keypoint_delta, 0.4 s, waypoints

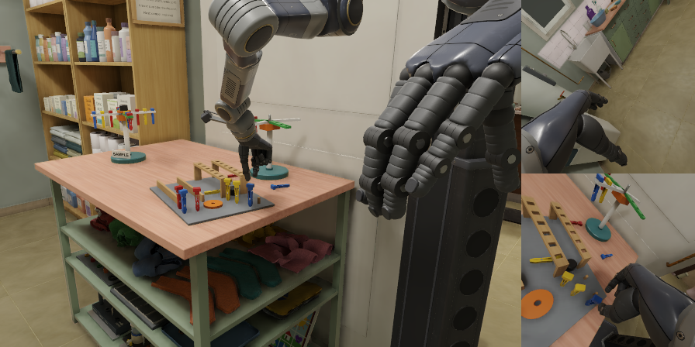R -25 309 1038, 0 100 0, 48 0 88, 12, tips 15 28 125, 15 66 125, 6 44 74, -10 40 66, -21 39 60. L 135 86 266, 0 100 0, 96 0 27, 96, tips 15 12 123, 21 -106 124, 4 -106 125, -13 -107 122, -28 -104 102. Base. Camera 1215, 0 28 96, 100 0 0

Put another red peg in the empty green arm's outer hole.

R497527501495500498500499505t500501500i500500500m500500500r500500500l500500500 L500500500500500500500500500 B500500500
